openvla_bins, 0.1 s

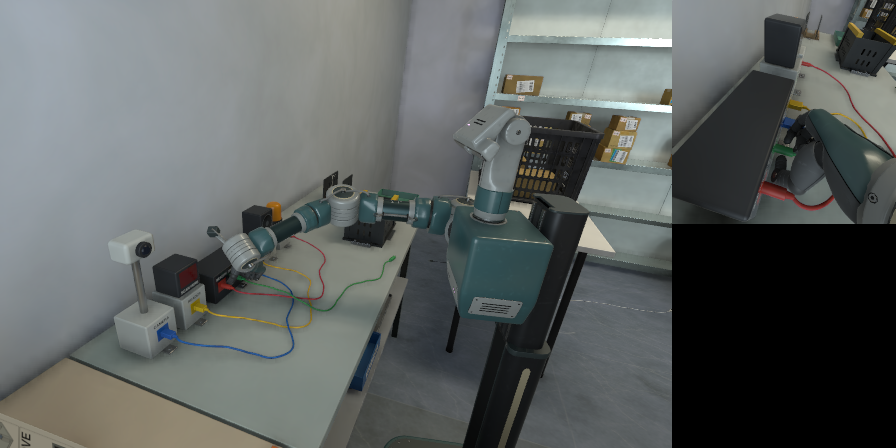R -291 164 1078, -48 72 51, 41 -33 85, 10, tips 18 29 107, 18 64 108, 6 43 69, -10 43 59, -22 40 54. Base. Camera 630, 5 -92 -39

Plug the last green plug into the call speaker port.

128 128 128 128 128 128 23 128 128 128 128 128 128 128 128 128 128 128 129 128 128 128 128 128 128
